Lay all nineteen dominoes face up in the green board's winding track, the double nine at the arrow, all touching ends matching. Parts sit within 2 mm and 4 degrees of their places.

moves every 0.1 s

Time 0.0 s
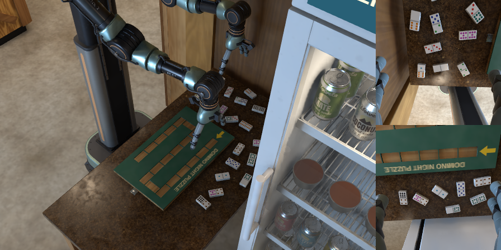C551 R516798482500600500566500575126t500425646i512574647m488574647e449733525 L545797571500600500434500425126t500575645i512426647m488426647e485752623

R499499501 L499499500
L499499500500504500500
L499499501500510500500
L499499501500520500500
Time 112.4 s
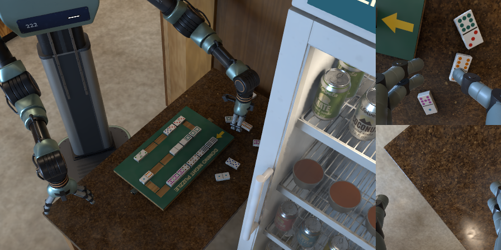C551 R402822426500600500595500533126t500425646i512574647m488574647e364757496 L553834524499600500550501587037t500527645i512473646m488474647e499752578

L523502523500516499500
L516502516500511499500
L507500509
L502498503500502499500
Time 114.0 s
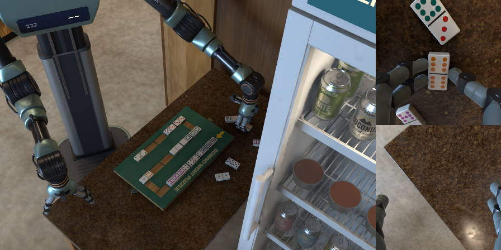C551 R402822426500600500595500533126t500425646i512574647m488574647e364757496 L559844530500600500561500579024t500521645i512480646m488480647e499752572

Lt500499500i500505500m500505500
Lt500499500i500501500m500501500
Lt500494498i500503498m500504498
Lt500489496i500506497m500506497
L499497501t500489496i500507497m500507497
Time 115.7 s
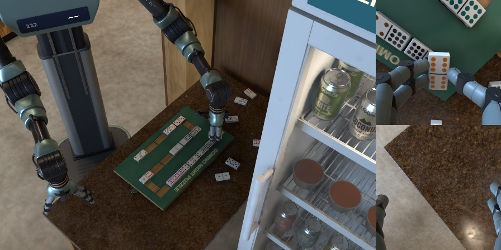C551 R402822426500600500595500533126t500425646i512574647m488574647e364757496 L524835509500600500505500600022t500520645i512481646m488481646e488761579

L456499475500478500500
L456499476500478501500
L455498475500478501500
L455498475500478500500
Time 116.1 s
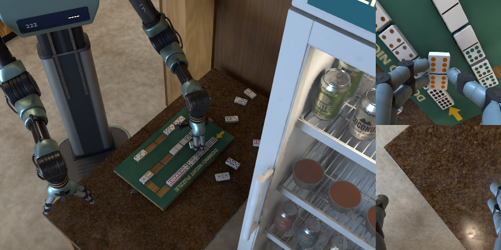C551 R402822426500600500595500533126t500425646i512574647m488574647e364757496 L506835499500600500473500596022t500520645i512481646m488481646e476769573

L456499476500478500500
L455498475500478500500
L456496475500479500500
L457494476500479500500
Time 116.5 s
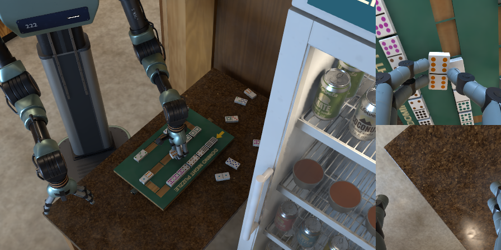C551 R402822426500600500595500533126t500425646i512574647m488574647e364757496 L489835489500600500447500585022t500520645i512481646m488481646e461773564

L460494478500480500500
L463493480500482500500
L472495485500486500500
L482496490500491499500
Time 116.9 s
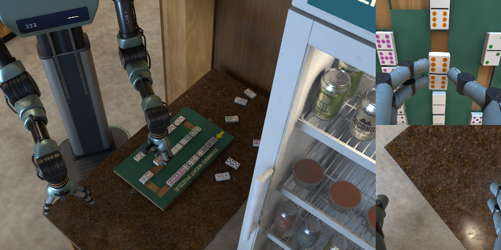C551 R402822426500600500595500533126t500425646i512574647m488574647e364757496 L474833480500600500426500567022t500520645i512481646m488481646e448774556

L491498496500496500500
hold
L499499501
hold
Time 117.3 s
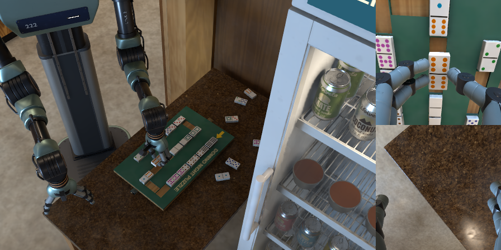C551 R402822426500600500595500533126t500425646i512574647m488574647e364757496 L472832479500600500424499565022t500520645i512481646m488481646e446774554

L499500500499500499500
L496507496
L493514492500501498500
L495516494
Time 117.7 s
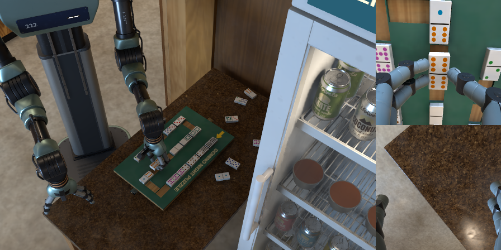C551 R402822426500600500595500533126t500425646i512574647m488574647e364757496 L471837477501600500425501566022t500520645i512481646m488481646e445774553

L498515498t500493498i500505499m500506498
L500510501t500497499i500502499m500502499
L500505501t500501500i500499500m500499500
Lt500502500i500498500m500498500
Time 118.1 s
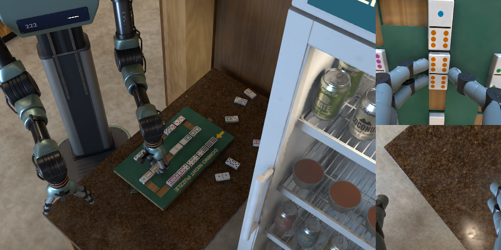C551 R402822426500600500595500533126t500425646i512574647m488574647e364757496 L471841476502600500425501566024t500521645i512480646m488480647e445773552

Lt500503500i500497500m500497500
L499499501t500504500i500496500m500496500
Lt500505500i500495500m500494500
hold
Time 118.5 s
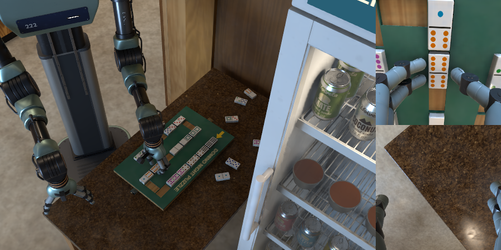C551 R402822426500600500595500533126t500425646i512574647m488574647e364757496 L471841476502600500425501566033t500526645i512475646m488475647e445773552

Lt500503500
L499498501
L499491501i500499500
L500485501
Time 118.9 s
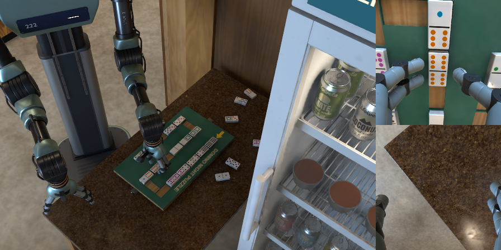C551 R402822426500600500595500533126t500425646i512574647m488574647e364757496 L470839477502600500425501566037t500528645i512474646m488473647e444773552

L505485506500503500500
L511488512500506500500
L520492521500510500500
L526494528500514500500
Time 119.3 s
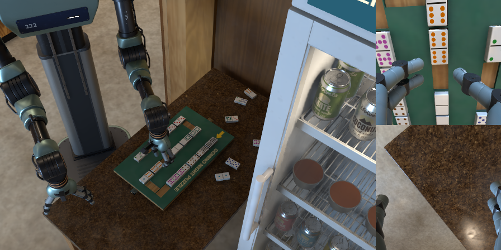C551 R402822426500600500595500533126t500425646i512574647m488574647e364757496 L477834483502600500433502574037t500528645i512473646m488473647e448774557

L532496533500517500500
L535498535501518500500
L536499537501519500500
L536499537501519501500
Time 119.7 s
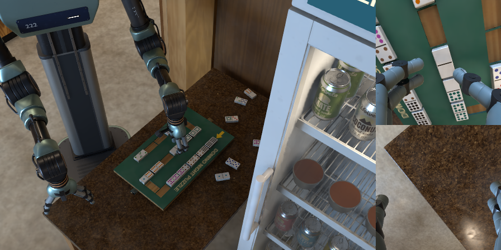C551 R402822426500600500595500533126t500425646i512574647m488574647e364757496 L490834496502600500452501588037t500528645i512473646m488473647e462774571

L535499537500519501500
L535499536500518500500
L536499537500519500500
L536499537500519500500
